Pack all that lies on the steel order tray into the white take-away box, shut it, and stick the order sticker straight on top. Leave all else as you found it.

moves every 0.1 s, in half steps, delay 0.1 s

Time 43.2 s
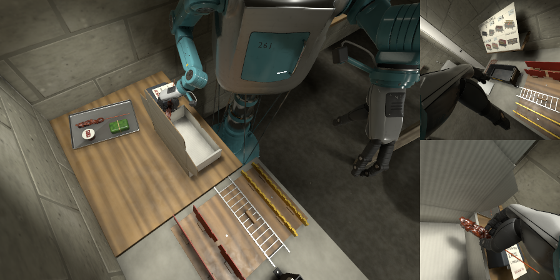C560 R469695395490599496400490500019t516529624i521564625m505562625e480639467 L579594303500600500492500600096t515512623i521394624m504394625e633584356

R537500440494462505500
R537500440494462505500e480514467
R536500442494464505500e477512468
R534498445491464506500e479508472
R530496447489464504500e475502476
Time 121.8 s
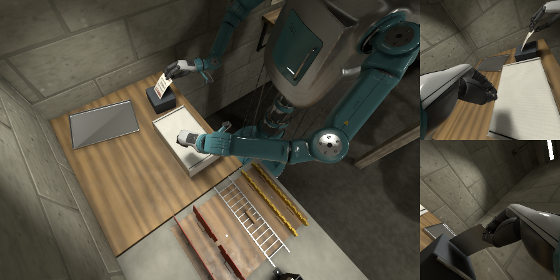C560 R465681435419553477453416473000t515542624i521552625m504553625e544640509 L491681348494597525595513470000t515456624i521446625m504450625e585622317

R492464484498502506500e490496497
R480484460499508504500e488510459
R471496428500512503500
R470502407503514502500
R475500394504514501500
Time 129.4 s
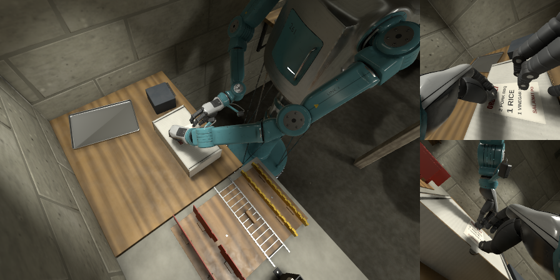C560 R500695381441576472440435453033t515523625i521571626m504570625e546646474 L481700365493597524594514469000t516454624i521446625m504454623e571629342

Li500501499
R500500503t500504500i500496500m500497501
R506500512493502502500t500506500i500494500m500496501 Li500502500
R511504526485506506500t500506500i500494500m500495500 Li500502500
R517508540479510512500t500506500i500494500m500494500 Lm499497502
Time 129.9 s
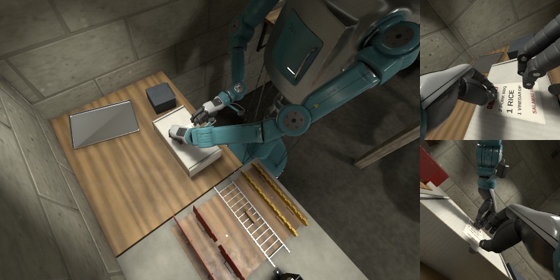C560 R501695383439573469440432458023t515528625i521565626m504567626e547648476 L481700365493597524594514469000t516455624i522445626m504454623e571629342

R520512547474510515500t500503499i500497499m500498499e522516521
R515522544475508516500t500507498i499495499m500497499
R506530532482506514500t500502500i500498500 Lt500499499
R494530511t500505499i500496499m500497500
R484526495497502500500t501508498i500494498m500497499
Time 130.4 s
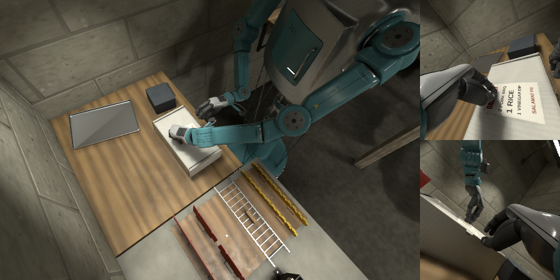C560 R504700392429559461447419475011t515534624i521560625m504562625e553651477 L481700365493597524594514469000t516456623i522445626m504453623e571629342

R480516487t500498500i500502500m500500501
R482508487500500500500 L508510496m500498502
Rt499494502m500501501 L514508501i499502499
R497500498 L523506510t499498500e520504470
L534506521i500502499
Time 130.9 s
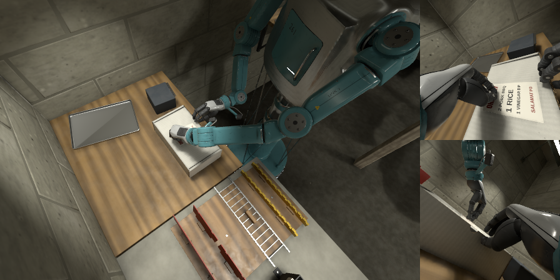C560 R500702390429559461447419475014t515533624i521561625m504562626e553651473 L483700366493597524594514469000t516456623i521445625m504452624e573629339

Rt500499500 L541506528m500500501
L544508531
L544508531
L543508532m500498501
L543508532
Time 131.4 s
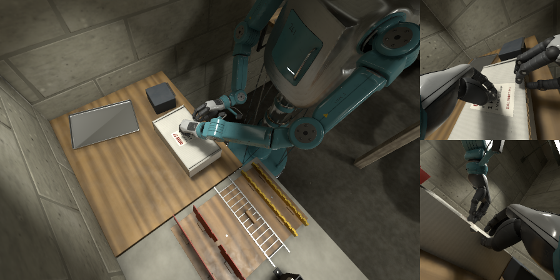C560 R500702390429559461447419475015t515532624i521561625m504562626e553651473 L493701373494597523594514469000t515456624i522445625m504453624e581631330

Rt501500500 L538506529m500498501
L532506524t499498499
L521504516
Li499503499
Rt500501500 L504504501501500498500
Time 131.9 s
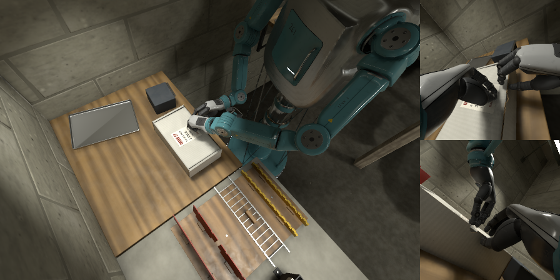C560 R500702390429559461447419475015t515532624i521561625m504562626e553651473 L499701378494597524594513469000t515456623i521445625m504452624e586634328

hold
R503496502t500497500i500504500m500504499 L502498497t499499499
R515482514t500489500i500510500m500509499 L506476489500500500500t499505500i500498500m500493502
R522464524t500486500i500512500m500512500 L509450474500498503500t499515501i500490501m499487502
R516448525t500490500 L514432448501498506500t499520501i500485501m500485501
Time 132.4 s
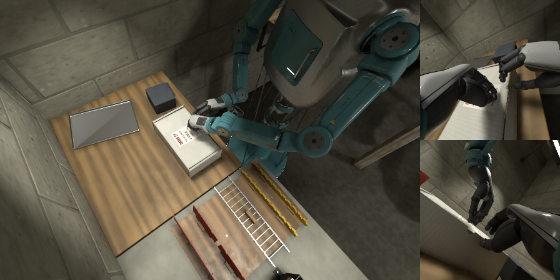C560 R503698393429559461446419475032t515523624i521570625m504570625e552651479 L500695375493597524594514470002t515461624i521443625m504445625e588632324

R505436516t500496500e478488549 L521428426501498506500i500488500m500486500e539458432
R498430509499500502500e475484536 L522434417501496508500t500508500m501491500e545454434
R496432502e478486529 L523446420501496508500
R496442499498500503500 L519460432501496506500
R497456498 L513474450500498503500t501500500
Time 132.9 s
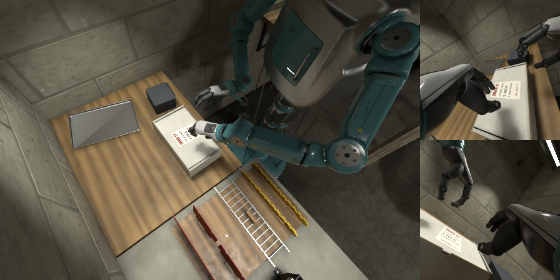C560 R503681395429558461447419476040t515519624i521574625m504574625e547648489 L505679355486596524594521473030t514476624i521431625m504431626e599622309

R498478499 L506486475
hold
R500500500
R500500500
hold
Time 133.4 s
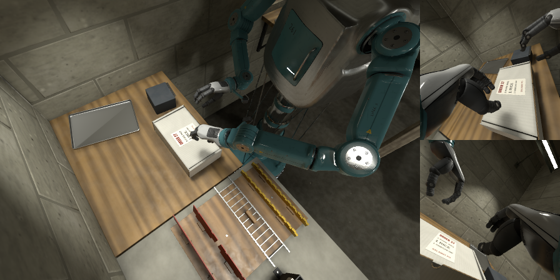C560 R503678395428557461448418476040t515519624i521574625m504574625e547648489 L506678352485596524594521473030t515476624i521431625m504431626e601620307

hold
hold
hold
hold
hold
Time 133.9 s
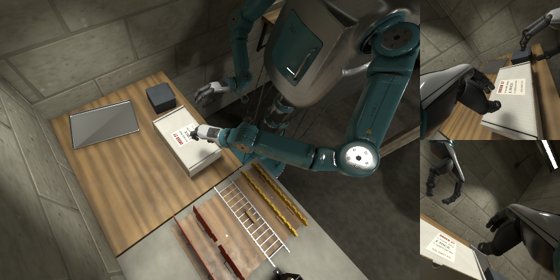C560 R503678395428557461448418476040t515519624i521574625m504574625e547648489 L506678352485596524594521473030t515476624i521431625m504431626e601620307

done
